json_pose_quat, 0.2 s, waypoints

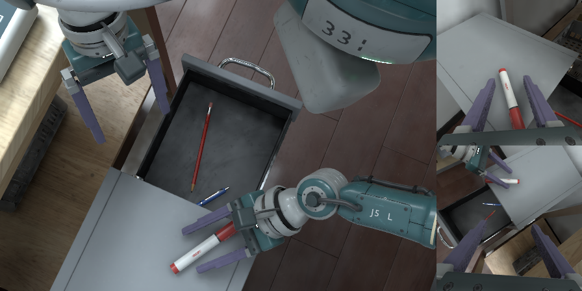R 280 -218 310, 35 27 -90, 78 -62 12, 80. L 397 -79 143, 58 -56 -60, -70 -72 0, 50. Camera 388 -40 965, -18 -9 -98, -40 91 -1
{"right": {"position": [0.280, -0.218, 0.310], "rotation": [0.041, -0.871, -0.436, -0.224], "gripper": 0.080}, "left": {"position": [0.397, -0.079, 0.143], "rotation": [0.168, 0.828, -0.336, 0.417], "gripper": 0.050}}

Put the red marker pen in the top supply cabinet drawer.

{"left": {"position": [0.399, -0.078, 0.136]}}
